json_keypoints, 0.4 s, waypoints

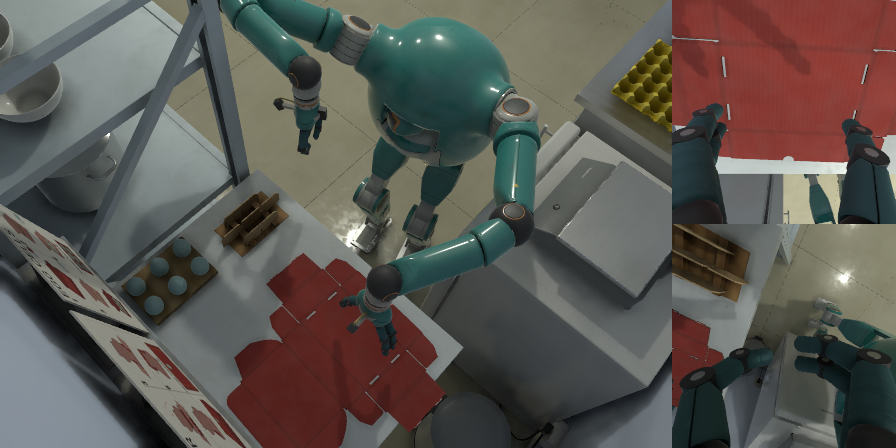R 357 -181 175, 6 8 -100, -95 -29 -8, 21, tips 0 -20 129, 12 18 130, -12 18 130. L 658 170 78, 10 -3 -99, -25 -97 0, 126, tips 0 75 145, 12 -74 147, -12 -74 147. Base. Camera 1053 278 1376, -40 -21 -89, -53 85 4
{"right": {"points": [349.9, -190.7, 294.9, 375.9, -175.1, 177.0, 337.3, -186.9, 173.9], "thumb": [0.0, -19.7, 129.4], "index": [11.5, 18.0, 130.4], "middle": [-11.5, 18.0, 130.4]}, "left": {"points": [646.1, 173.2, 197.1, 640.4, 99.4, 77.7, 676.2, 241.0, 77.8], "thumb": [0.0, 75.1, 145.4], "index": [11.5, -74.0, 146.6], "middle": [-11.5, -74.0, 146.6]}, "base": [0.0, 0.0, 0.000]}

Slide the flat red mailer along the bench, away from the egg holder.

{"right": {"points": [360.7, -96.8, 309.2, 381.9, -74.5, 191.5, 349.3, -97.6, 188.1], "thumb": [0.0, -20.2, 129.2], "index": [11.5, 18.1, 130.4], "middle": [-11.5, 18.1, 130.4]}, "left": {"points": [631.8, 178.5, 151.6, 626.1, 104.6, 32.3, 662.1, 246.2, 32.2]}, "base": [-0.2, 0.0, 0.000]}
